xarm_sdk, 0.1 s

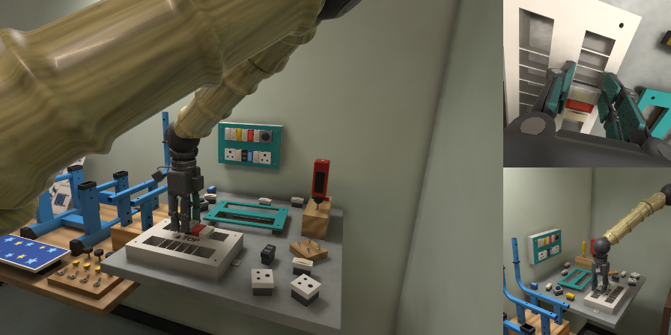R 599 -96 68, 0 0 -100, 98 19 0, 44. Base. Camera 103 -576 394, 84 48 -25, 50 -87 3
arm.set_servo_cartesian([599.1, -96.4, 68.0, 179.9, 0.0, 100.8])
arm.set_gripper_position(331)
base.move(0.0, 0.0, 0.0)

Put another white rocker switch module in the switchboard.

arm.set_servo_cartesian([599.2, -96.7, 49.9, 180.0, -0.1, 100.7])
arm.set_gripper_position(257)
base.move(-0.1, 0.0, 0.0)
